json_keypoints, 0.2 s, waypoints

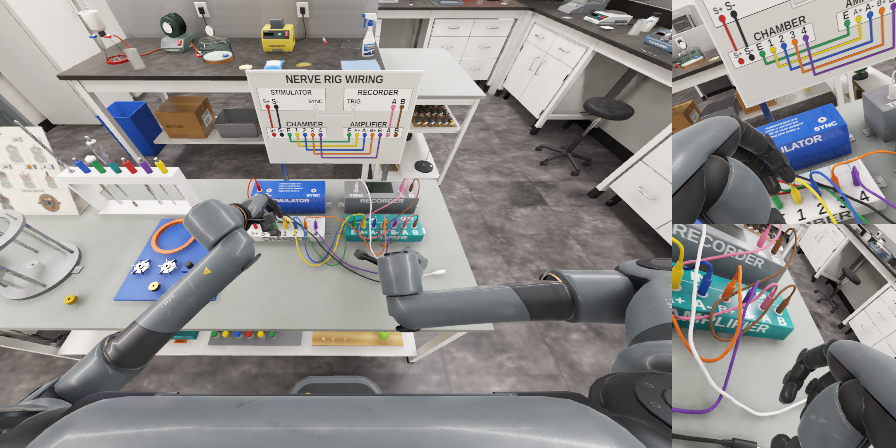R 405 -171 80, 0 1 -100, 74 -67 -1, 15, tips 17 24 107, 26 68 109, 6 44 75, -13 40 67. L 512 159 174, 15 -30 -94, -98 -17 -11, 37, tips 17 -17 124, 26 -71 125, 6 -70 125, -13 -41 66. Base. Head 0 52. Camera 125 0 661, 62 0 -79, 0 -100 0
{"right": {"points": [405.4, -172.0, 200.4, 392.2, -159.5, 80.5, 418.2, -183.0, 80.3], "thumb": [17.1, 24.4, 107.3], "index": [25.9, 68.0, 108.7], "middle": [5.6, 43.8, 75.2], "ring": [-13.1, 40.1, 67.1]}, "left": {"points": [493.2, 195.4, 286.7, 483.5, 154.6, 170.7, 539.5, 164.1, 176.7], "thumb": [17.0, -17.1, 123.7], "index": [25.7, -71.0, 124.7], "middle": [5.6, -70.4, 124.7], "ring": [-13.1, -40.5, 66.4]}, "base": [0.0, 0.0, 0.000], "head": [0.000, 0.907]}

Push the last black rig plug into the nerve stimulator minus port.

{"right": {"points": [400.5, -172.1, 188.3, 387.8, -159.9, 68.4, 412.8, -182.6, 68.2], "thumb": [17.1, 24.4, 108.3], "index": [25.9, 68.0, 109.7], "middle": [5.6, 43.0, 76.0], "ring": [-13.1, 39.7, 67.2]}, "left": {"points": [491.0, 152.0, 290.0, 486.5, 102.9, 177.6, 537.4, 109.4, 184.6], "thumb": [17.0, -18.1, 123.7], "index": [26.0, -68.7, 124.7], "middle": [5.6, -68.2, 124.8], "ring": [-13.3, -40.6, 65.9]}, "base": [0.0, 0.0, 0.001]}
